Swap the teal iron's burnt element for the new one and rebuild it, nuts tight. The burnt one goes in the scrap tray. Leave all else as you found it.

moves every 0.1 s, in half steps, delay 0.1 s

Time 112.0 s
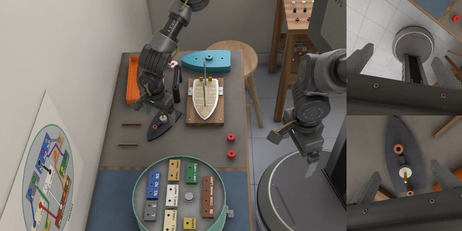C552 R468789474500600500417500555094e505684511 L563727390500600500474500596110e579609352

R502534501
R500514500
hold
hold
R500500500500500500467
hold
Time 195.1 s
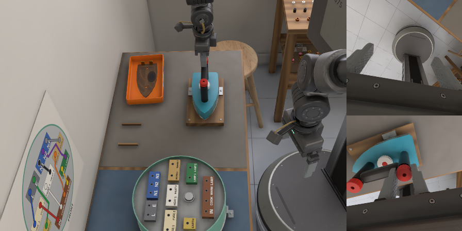C552 R510759512500600500526500597026e518663566 L562727390500600500474500596110e579609352

R503500499500622500500
R503500499498624499500e502504501
R503500499498624499500
R503500499500624500500
R503500499500624500500
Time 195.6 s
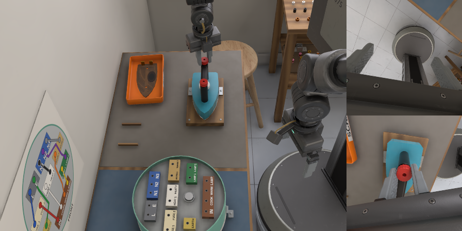C552 R510759512500600500598500518026e518664566 L563727390500600500474500596110e579609352

R501500498498622499500e502502505
R501500498498624499500
R501500498500622500500
R501500498500624500500e499504502
R501500498500616500500
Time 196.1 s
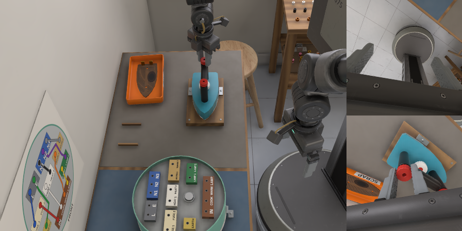C552 R510759512500600500559500419026e518665567 L563727390500600500474500596110e579609352

R501500498500574500500
R500500500500528500500
hold
hold
R500500500500498500511
R500500500500488500500
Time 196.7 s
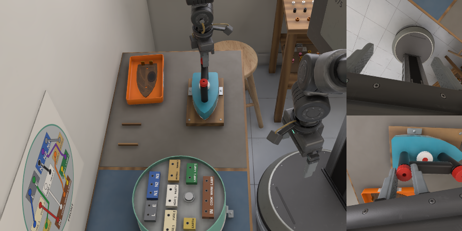C552 R510759512500600500519500402026e518666567 L563727390500600500474500596110e579609352

R500500500500446500500
R500500500500404500500e500492500
R500500500500382500500
R501498498500376500500
R501498498500378500500e499494497
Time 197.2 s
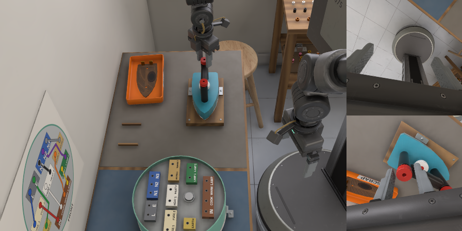C552 R510759512500600500570500429037e518665567 L563727390500600500474500596110e579609352

R500500500500378500500
R500500500499378502500
R500500500499378502500e501494503
R502500501500378500500
R500498500500376500500
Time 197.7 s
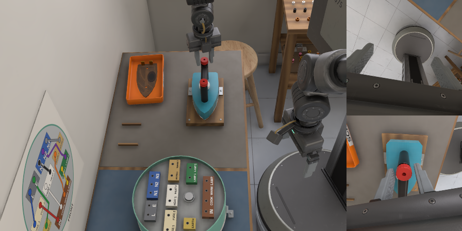C552 R510759512500600500595500531037e518664567 L563727390500600500474500596110e579609352

R500500500500376500500e499494496
R500500500500378500500
R500500500500378500500
R500498500499376502500e501494498
R500500500499376502500
